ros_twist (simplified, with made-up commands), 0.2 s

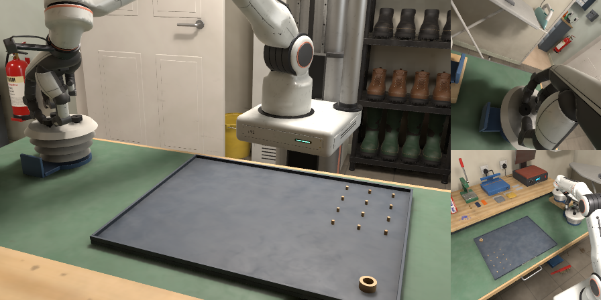R 669 -320 927, -2 1 -100, -35 -94 0, 13, tips 17 42 154, 34 89 157, 9 62 98, -14 58 89, -30 58 80. Base. Camera 1359 527 1263, -81 -46 -36, -50 87 0

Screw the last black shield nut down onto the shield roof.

twist: {linear: {x: 0.000, y: 0.000, z: 0.000}, angular: {x: 0.00, y: 0.00, z: 0.00}}
gripper: {position: 0.004}
thumb: {thumb_x: -0.010, thumb_y: 0.020, thumb_z: -0.001}
index: {index_x: 0.006, index_y: -0.020, index_z: -0.002}
middle: {middle_x: 0.000, middle_y: 0.000, middle_z: 0.000}
ring: {ring_x: 0.000, ring_y: 0.000, ring_z: 0.000}
little: {little_x: 0.000, little_y: 0.000, little_z: 0.000}
cmd_vel: {linear: {x: 0.000, y: 0.000}, angular: {z: 0.00}}
